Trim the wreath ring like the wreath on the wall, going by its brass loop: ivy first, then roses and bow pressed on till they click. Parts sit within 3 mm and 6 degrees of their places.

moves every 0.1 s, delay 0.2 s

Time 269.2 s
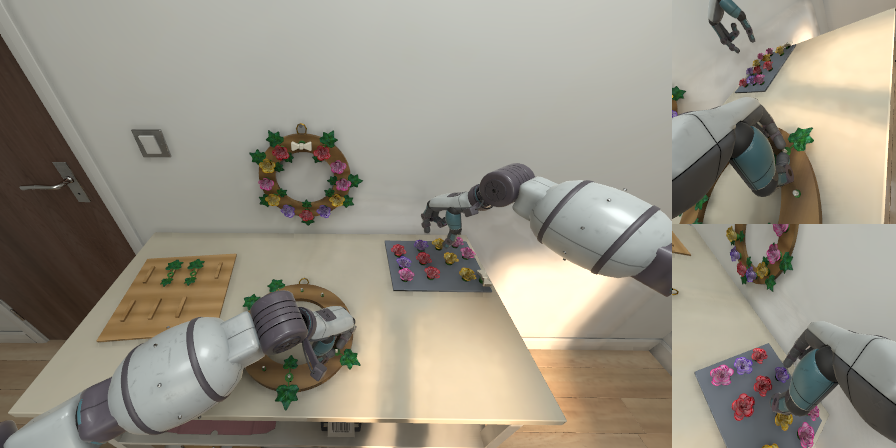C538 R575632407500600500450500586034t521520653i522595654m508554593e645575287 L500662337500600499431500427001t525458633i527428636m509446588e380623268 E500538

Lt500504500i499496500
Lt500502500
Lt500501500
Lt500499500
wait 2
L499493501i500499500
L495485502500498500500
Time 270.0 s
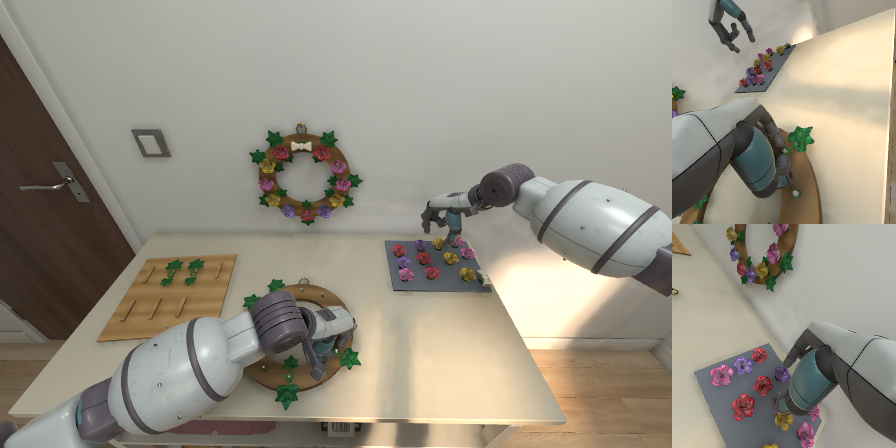C538 R575632407500600500450500586034t521520653i522595654m508554593e645575287 L500662337500600499431500427006t524461633i526424636m509446588e380623268 E500538

L481480509500491500500i500498500m500500501
L465483516500483500500m500500503e483489492
L449490523500475500500m500500504
L440496527500471500500
L435501529500469501500
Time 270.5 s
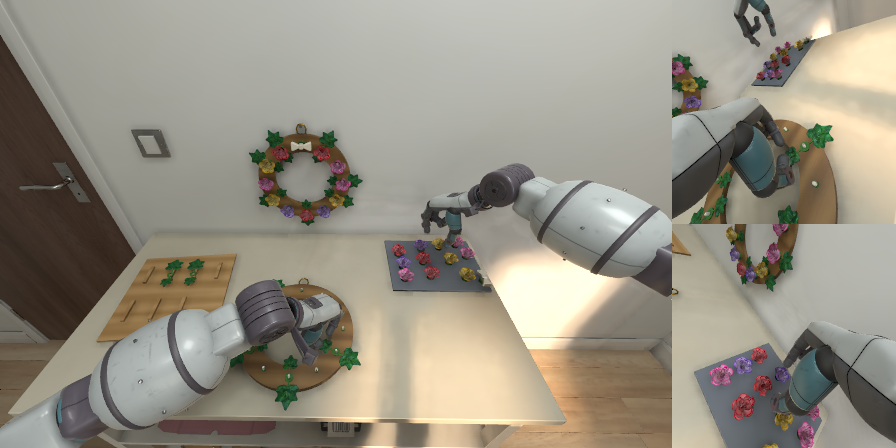C538 R575632407500600500450500586034t521520653i522595654m508554593e645575287 L490655341500600499444500417006t524461633i526422636m509446590e376621268 E500538

L434501530500469501500
L435501530500468501500e487494488
L435501530500468501500e490495492
L435501530500468502500e494497495
L435501530500468502500e498498497
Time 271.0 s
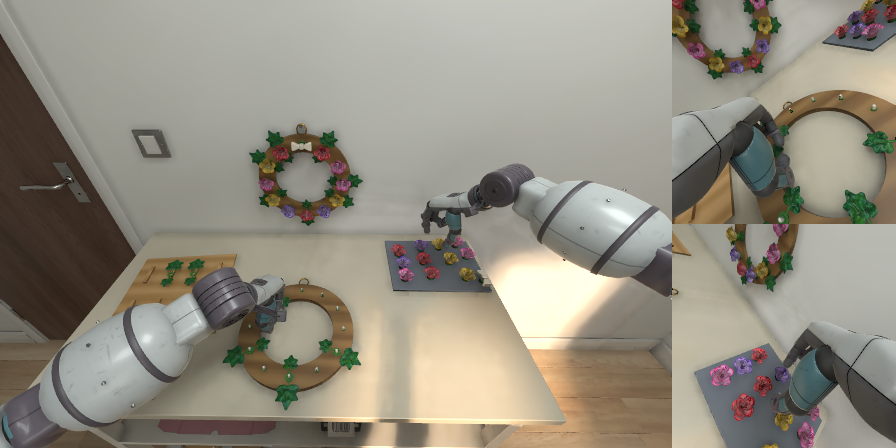C538 R575632407500600500450500586034t521520653i522595654m508554593e645575287 L458655356501600499494499400006t524461633i526422636m509446592e367617258 E500538

L435500530500468502500e500499501
L435501530500468501500e502500504
L436502530500469501500e505502508
L436501531500469502500e508502512
L435501530500468502500e510501516
